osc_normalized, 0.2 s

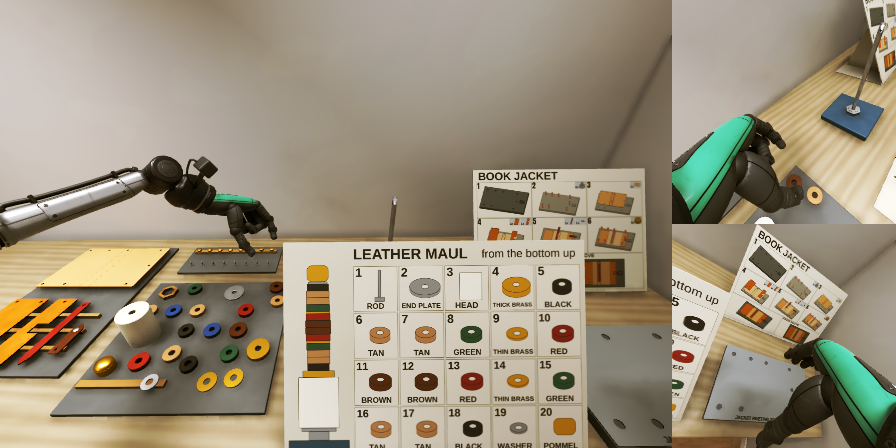R 379 -425 252, 0 0 -100, 97 -26 0, 96, tips 15 -12 123, 21 106 124, 4 106 125, -13 107 122, -28 104 102. L 618 203 155, -19 -43 -88, -92 40 1, 36, tips 15 -12 124, 15 -82 125, 7 -43 74, -10 -40 66, -21 -39 60. Base. Camera 158 7 465, 87 6 -49, 7 -100 -1

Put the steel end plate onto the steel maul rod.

[0.000, 0.000, 0.000, 0.000, 0.000, 0.000, -1.00, 0.000, 0.000, 0.000, 0.000, 0.000, 0.000, 0.000, 0.000, 0.000, 0.000, 0.000, 0.000, 0.000, 0.000, 0.000, -0.020, 0.231, -0.157, -0.008, 0.002, -0.193, 0.26, 0.000, 0.000, 0.000, 0.000, 0.000, 0.000, 0.000, 0.000, 0.000, 0.000, 0.000, 0.000, 0.000, 0.000, 0.000, 0.000, 0.000, 0.000]
